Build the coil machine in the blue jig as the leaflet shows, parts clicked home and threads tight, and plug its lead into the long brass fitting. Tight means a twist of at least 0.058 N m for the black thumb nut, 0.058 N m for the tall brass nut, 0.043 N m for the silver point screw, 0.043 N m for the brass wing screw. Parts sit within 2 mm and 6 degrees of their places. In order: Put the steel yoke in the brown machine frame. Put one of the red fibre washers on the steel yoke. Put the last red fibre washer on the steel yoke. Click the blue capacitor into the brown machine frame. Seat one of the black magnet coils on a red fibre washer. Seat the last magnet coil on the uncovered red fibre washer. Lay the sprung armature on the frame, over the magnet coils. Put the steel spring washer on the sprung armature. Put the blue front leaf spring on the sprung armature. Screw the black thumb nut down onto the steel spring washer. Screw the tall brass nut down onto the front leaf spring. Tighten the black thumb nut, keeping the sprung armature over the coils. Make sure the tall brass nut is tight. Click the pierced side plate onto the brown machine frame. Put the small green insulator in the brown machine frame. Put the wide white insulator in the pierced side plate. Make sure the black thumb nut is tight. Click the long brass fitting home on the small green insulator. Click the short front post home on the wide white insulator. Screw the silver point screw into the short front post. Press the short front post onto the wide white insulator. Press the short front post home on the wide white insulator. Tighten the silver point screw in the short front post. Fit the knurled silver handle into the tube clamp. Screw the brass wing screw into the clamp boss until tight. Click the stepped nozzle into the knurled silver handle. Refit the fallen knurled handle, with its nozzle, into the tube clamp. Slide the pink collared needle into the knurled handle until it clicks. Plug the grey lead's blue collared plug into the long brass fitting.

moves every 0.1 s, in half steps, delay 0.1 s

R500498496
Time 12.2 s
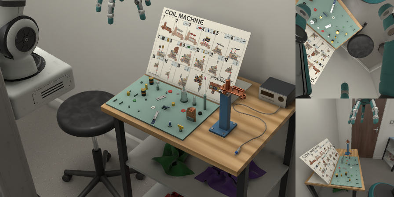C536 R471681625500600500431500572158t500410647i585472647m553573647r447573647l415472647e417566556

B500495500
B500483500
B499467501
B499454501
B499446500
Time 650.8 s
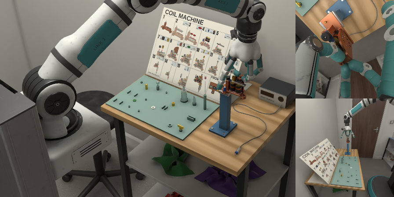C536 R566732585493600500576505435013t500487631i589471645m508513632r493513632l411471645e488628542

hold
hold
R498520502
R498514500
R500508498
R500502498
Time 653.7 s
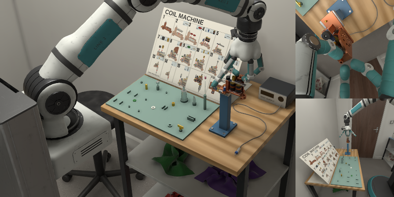C536 R566731585493600499576505435021t500482632i609465633m511515633r489515633l388463630e487627541

R463468520500496500500i506498494
R432498538500494498500
R411528552500490498500i504498496
R405544554500488498500i504499496
R407550554500486498500i504499496
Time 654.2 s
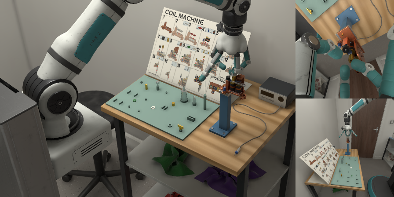C536 R553729593494600499579504439022t500481632i610464632m511516633r489515633l388463630e480621544

R409552552500484498500
R409554552502484500500
R409556552502482500500
R411554552502482498500
R409552552502482498500
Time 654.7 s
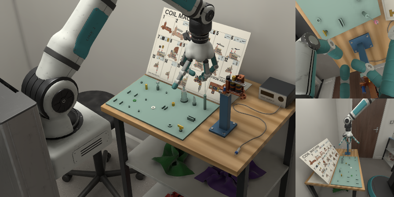C536 R529744608496600498587503451022t500481632i611464631m511516633r489515633l388463630e472620552

R409550552502482498500
R409552552502482498500
R409552552502484498500
R407548552502484498500
R407548552502484498500
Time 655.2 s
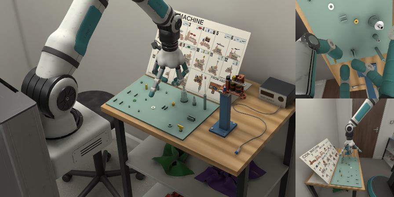C536 R505758623499600498594501466022t500481632i611464631m511516633r489515633l388463630e464624564

R409548552502486500500
R409552552502488500500
R411556552502488500500
R421560547502490500500
R434562538
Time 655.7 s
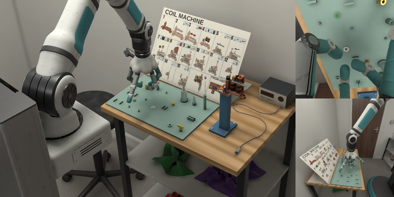C536 R478774639500600499598499479022t500481632i611464631m511516633r489515633l388463630e453636579

R453558523502498500500
R477546512
R492528503
hold
R500500498
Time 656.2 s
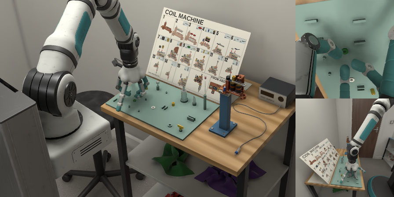C536 R470787644501600499598499481022t500481632i611464631m511516633r489515633l388463630e450644584

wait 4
R502496498
hold
hold
hold
R502516496
R502530496
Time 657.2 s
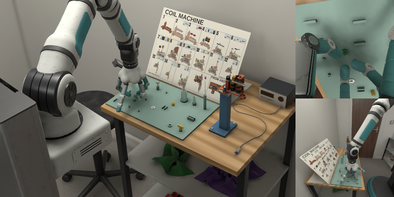C536 R470787644501600500598499481022t500481632i611464631m511516633r489515633l388463630e450645585

R502530496
R500518496
hold
hold
R500500498t500501500i502499498m499499500r501499500
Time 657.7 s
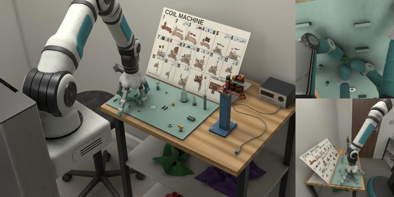C536 R470792644501600499598499481022t500481632i611464631m511515632r489515632l388463630e451648586

Rt500504500m497496500r502496500
Rt500504501
Rt500504501r502496501
Rt500504501m498496501r503497501
Rt500504500m498496500r503497500
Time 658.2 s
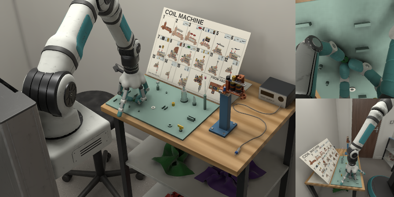C536 R470792644501600499598499481011t500486632i611464631m508511632r492510632l388463630e451648586

Rt500505500m497496500r503496500
Rt500501500m499500500r501500500
Rt500502498i501500499m498499498r502498498
Rt500503497i498501502m498498497r502497497l503501503
Ri496501504l506502505
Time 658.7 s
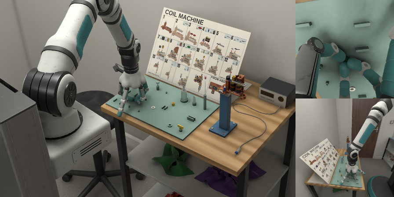C536 R470792644501600499598499481008t500488632i610464632m507510632r493509633l388464630e451648586

Ri495501504r502498498l507502506
Ri495501504r502497498l506502505
Rt500504497i494502505r503497497l506502505
Ri494502505l506502505
R500500496
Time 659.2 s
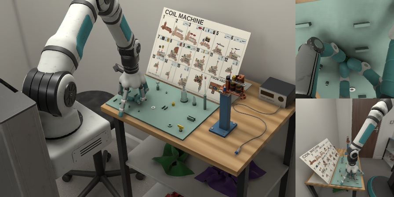C536 R471792644501600500598499481008t500488632i608465634m507510632r493509633l397467638e451648586

R500494496i492502506
R502484494
R509476487
R521468477
R542458461500496500500i497501502
